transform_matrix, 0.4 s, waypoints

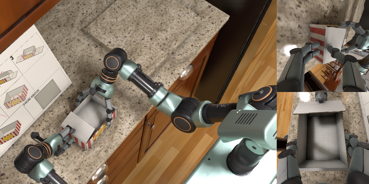R 575 -9 971, -4 60 -80, 100 6 -1, 121, tips 0 -76 144, 12 62 147, -12 62 147. L 569 119 982, 4 -75 -67, 3 -66 75, 19, tips 0 20 146, 12 -17 147, -12 -16 147. Base. Camera 87 456 2425, 25 -39 -89, -77 -63 6
right matrix: -0.040 0.998 -0.041 0.575 0.800 0.057 0.598 -0.009 0.599 -0.009 -0.801 0.971; gripper: 0.121; thumb: 0.000 -0.076 0.144; index: 0.012 0.062 0.147; middle: -0.012 0.062 0.147
left matrix: 0.999 0.031 0.039 0.569 0.050 -0.665 -0.745 0.119 0.002 0.746 -0.666 0.982; gripper: 0.019; thumb: 0.000 0.020 0.146; index: 0.012 -0.017 0.147; middle: -0.012 -0.016 0.147
base: 0.000 0.000 0.000

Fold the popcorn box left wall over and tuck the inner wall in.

right matrix: -0.043 0.999 -0.034 0.573 0.798 0.055 0.601 -0.009 0.602 -0.001 -0.799 0.969; gripper: 0.126; thumb: 0.000 -0.082 0.142; index: 0.012 0.067 0.147; middle: -0.012 0.068 0.146
left matrix: 0.999 0.032 0.038 0.568 0.050 -0.645 -0.763 0.118 0.000 0.764 -0.645 0.977; gripper: 0.024; thumb: 0.000 0.022 0.146; index: 0.012 -0.019 0.147; middle: -0.012 -0.019 0.147
